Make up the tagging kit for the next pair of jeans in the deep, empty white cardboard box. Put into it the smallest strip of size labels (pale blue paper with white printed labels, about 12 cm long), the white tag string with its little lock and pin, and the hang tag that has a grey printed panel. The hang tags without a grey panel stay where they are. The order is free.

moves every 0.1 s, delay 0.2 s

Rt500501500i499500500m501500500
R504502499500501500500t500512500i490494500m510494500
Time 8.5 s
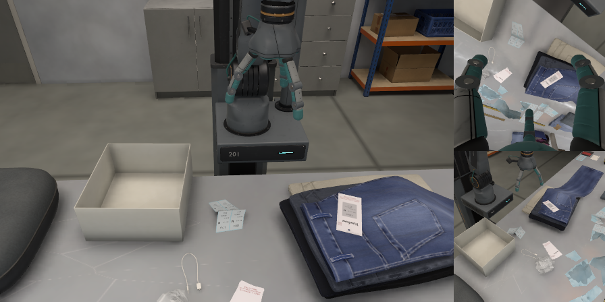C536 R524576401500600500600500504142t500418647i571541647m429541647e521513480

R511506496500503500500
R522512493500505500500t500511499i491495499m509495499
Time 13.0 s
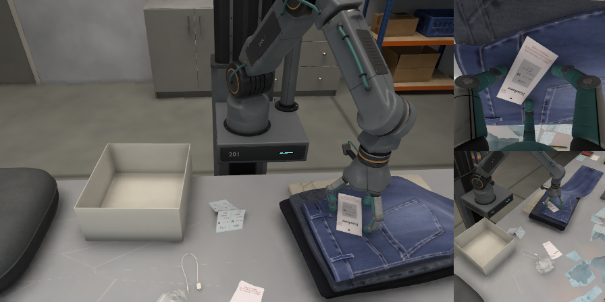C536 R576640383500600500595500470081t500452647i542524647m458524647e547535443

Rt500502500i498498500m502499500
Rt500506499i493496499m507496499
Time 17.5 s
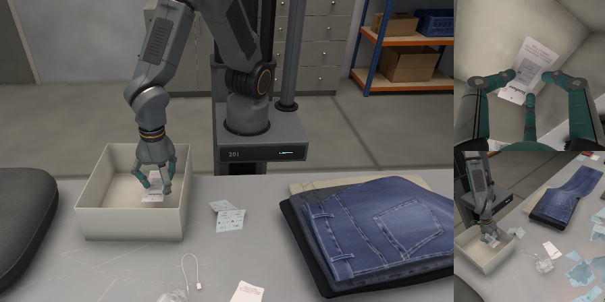C536 R458651415500600500600500499048t500466647i525517645m474518645e487529455

R501516500m501497500
Rt500504499m500497500
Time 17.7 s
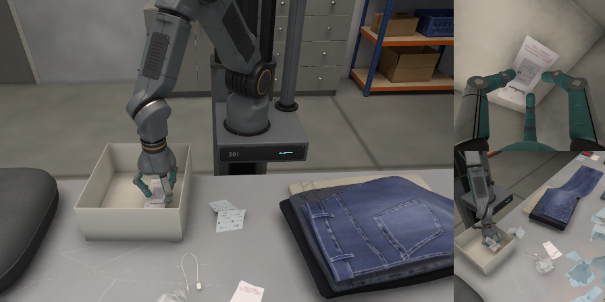C536 R458657415500600500600500499048t500465647i525517646m474518645e485531452

Rt500503499i499498500m501498500
Rt500498500i503501501m497501501
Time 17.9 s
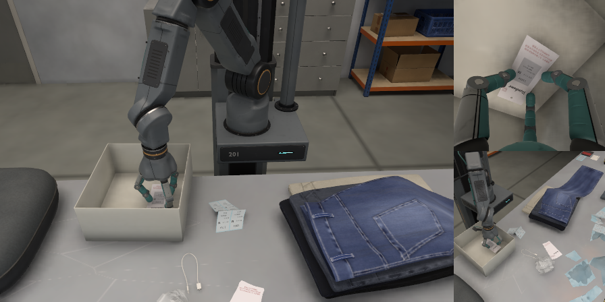C536 R458660415500600500600500499045t500469646i525515646m475516646e484532451

Rt500497501i503502501
hold
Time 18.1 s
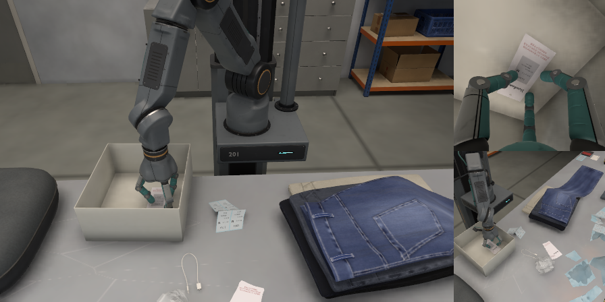C536 R458660415500600500600500499044t500470646i525515646m474515646e484532451

hold
R500497500t500502500i498499500m502499500
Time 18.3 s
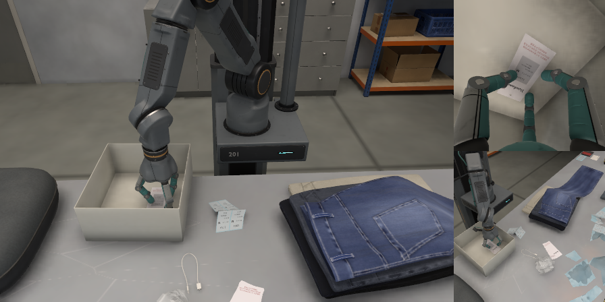C536 R458660415500600500600500499049t500467647i528516646m472516646e484532451

R500495500t500503499i497498499m503498499
R500491500t500506498i493496498m507496498
R500487500t500502500i498499500m502499500
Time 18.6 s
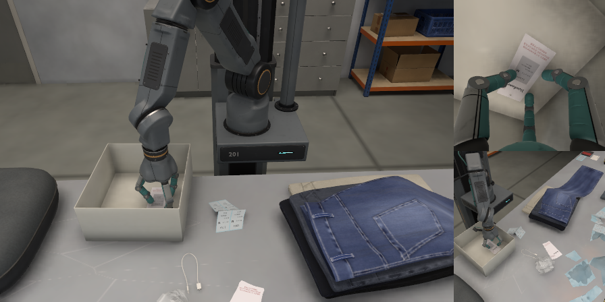C536 R458660415500600500600500499048t500468647i527516646m473516646e484532451

R500479500500502500500t500504499i496497499m505497499
R500472501500506500500t500499501i503501501m497502501
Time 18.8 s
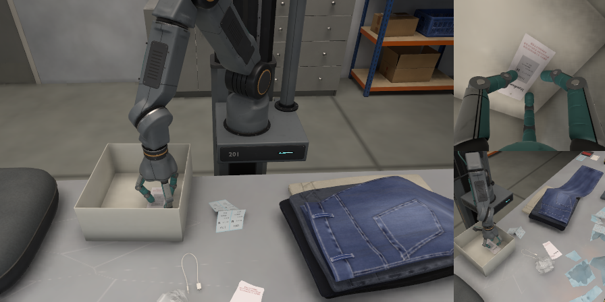C536 R458659415500600500600500499040t500471646i524514645m476514645e485531452

R500461501500513500500
R501452500500519500500t500498501
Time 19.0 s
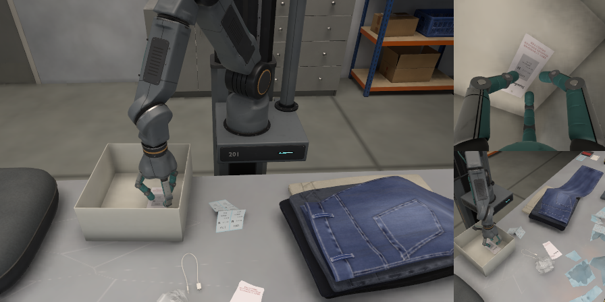C536 R458656415500600499600500498038t500472646i523513645m477513645e486529454

R504443499500523500500
R509439498500525500500
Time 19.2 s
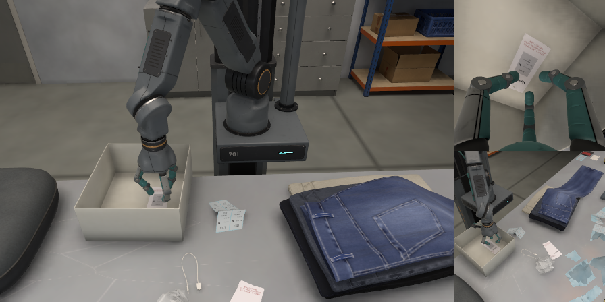C536 R458650415500600499600500491042t500471646i525514646m475514646e489526458

R522444494500526499500
R536453490500526499500
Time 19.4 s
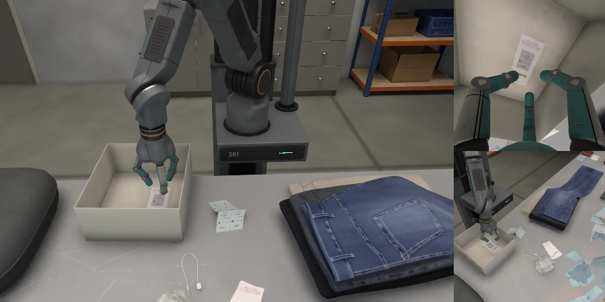C536 R459641415499600499598500478043t500471647i526514646m474515646e493523463

R550469487501526499500
R559482484501526500500
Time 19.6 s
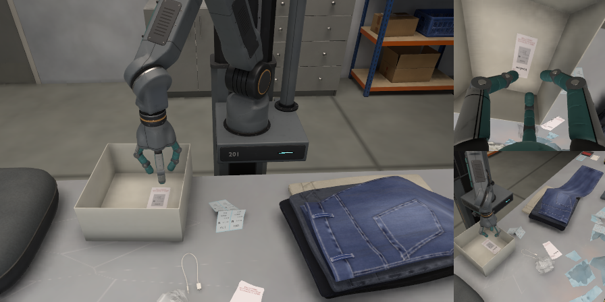C536 R462632414499600499593500464044t500471647i526515646m474515646e498520467

R564492483500527500500
R565498483500527499500
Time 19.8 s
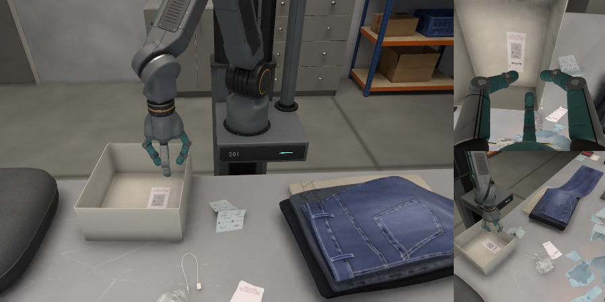C536 R470627412499600500588500452044t500471647i526515646m474515646e503518468

R565502483500527499500
R563509483500526499500
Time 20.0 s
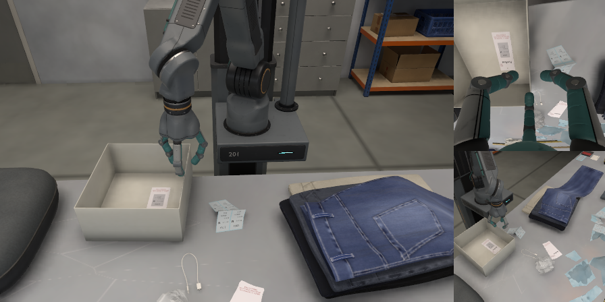C536 R480626409499600500579501439044t500471647i526515646m474515646e507518468

R556523485500526499500
R545538488499526499500
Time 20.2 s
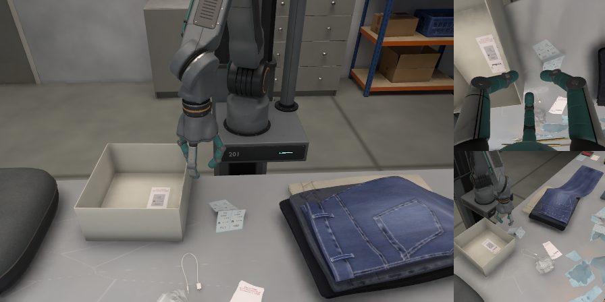C536 R490626406499600500570501428044t500471647i526515646m474515646e510518467

R530550492499527499500
R516556496499527499500
